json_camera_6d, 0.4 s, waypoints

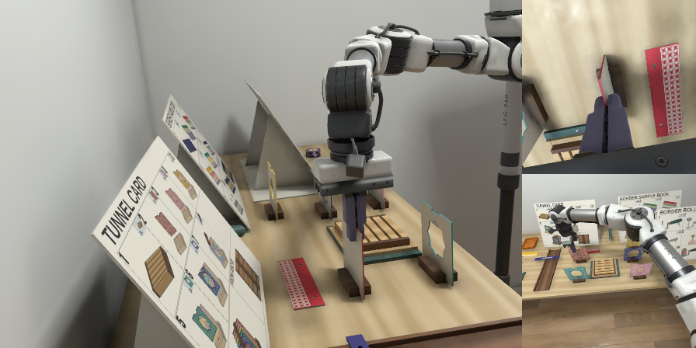R 148 90 794, 10 95 28, -99 13 -10, 2. Base. Camera 1235, -9 -95 -29
{"arm": {"position": [0.148, 0.090, 0.794], "rotation": [0.128, 0.271, -0.954, -0.987, 0.130, -0.095], "gripper": 0.002}, "base": [0.000, 0.000, 0.000]}

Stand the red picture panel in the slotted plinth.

{"arm": {"position": [0.146, 0.073, 0.790], "rotation": [0.127, 0.272, -0.954, -0.987, 0.129, -0.095], "gripper": 0.000}, "base": [0.000, 0.000, 0.000]}
